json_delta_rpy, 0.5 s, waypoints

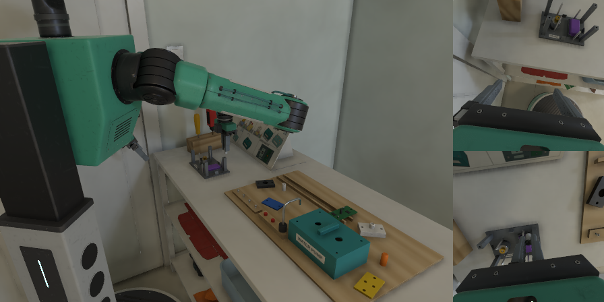R 525 -318 108, 0 0 -100, -77 -64 0, 12. L 450 36 96, 33 -41 -85, -78 -63 0, 110. Base. Camera -644 -571 610, 90 19 -40, 20 -98 -3

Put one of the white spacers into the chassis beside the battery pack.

{"right": {"position": {"x": 3.8, "y": 23.3, "z": -23.1}, "rotation": {"roll": 0.3, "pitch": -0.2, "yaw": -0.1}, "grip": 0.00}, "left": {"position": {"x": -0.7, "y": -0.3, "z": 0.4}, "rotation": {"roll": -0.1, "pitch": 0.9, "yaw": 0.0}}}
